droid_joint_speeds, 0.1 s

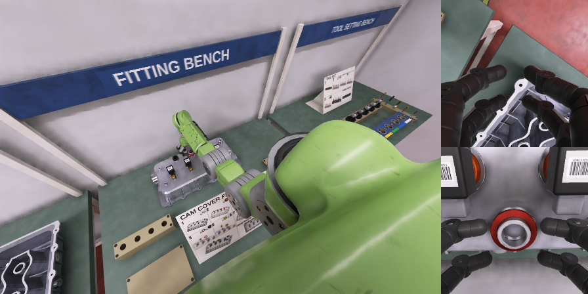R joints 4 30 28 35 142 114 56, 634 -237 86, 0 0 -100, 13 99 0, 47, tips 19 -32 130, 18 31 130, -18 31 130, -18 -31 130. L joints 76 -51 90 72 56 -143 -86, 152 491 167, -1 0 -100, -41 91 0, 16, tips 18 16 147, 18 -16 147, -18 -16 147, -18 17 147. Torso joints 847. Base. Head -38 52. Camera 93 -46 814, 49 -38 -78, -61 -79 0

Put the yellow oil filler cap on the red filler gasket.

[0.00, -0.12, 0.51, -0.20, -0.16, 0.28, -0.16, 0.63, 0.000, 0.000, 0.000, 0.000, 0.000, 0.000, 0.000, 0.000, 0.000, 0.000, 0.000, 0.000, -0.01, 0.00, 0.00, 0.00, 0.00, 0.00, 0.01, 0.87, 0.000, 0.000, 0.000, 0.000, 0.000, 0.000, 0.000, 0.000, 0.000, 0.000, 0.000, 0.000, 0.000, 0.000, 0.000, 0.00, 0.00, 0.00]
